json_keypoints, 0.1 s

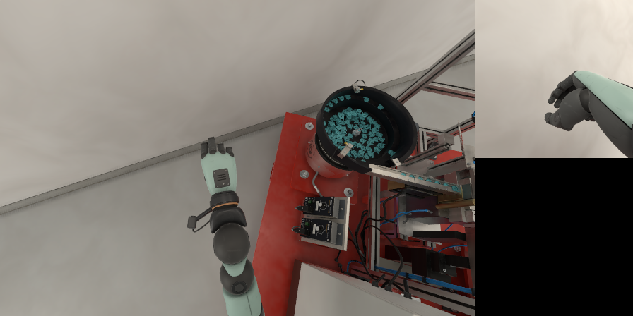R 469 19 717, 76 -1 -64, 64 0 76, 18, tips 15 30 124, 22 63 125, 5 63 125, -11 40 66, -27 38 59. Base. Head -11 69. Camera 255 -11 1193, 35 -7 -93, -20 -98 0
{"arm": {"points": [376.8, 19.7, 794.0, 456.3, 19.0, 702.1, 480.8, 19.0, 731.3], "thumb": [14.9, 30.0, 124.4], "index": [21.9, 63.0, 124.8], "middle": [5.0, 63.3, 124.8], "ring": [-11.3, 40.1, 66.2], "little": [-27.0, 37.6, 59.3]}, "base": [0.0, 0.0, 0.000], "head": [-0.200, 1.201]}

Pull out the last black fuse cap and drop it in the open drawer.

{"arm": {"points": [376.1, 19.6, 793.9, 455.6, 18.6, 702.0, 480.1, 18.7, 731.1], "thumb": [15.0, 30.4, 124.6], "index": [21.6, 63.2, 124.9], "middle": [5.0, 62.6, 124.8], "ring": [-11.5, 40.3, 65.9], "little": [-27.1, 37.8, 59.3]}, "base": [34.4, -34.9, -0.052]}
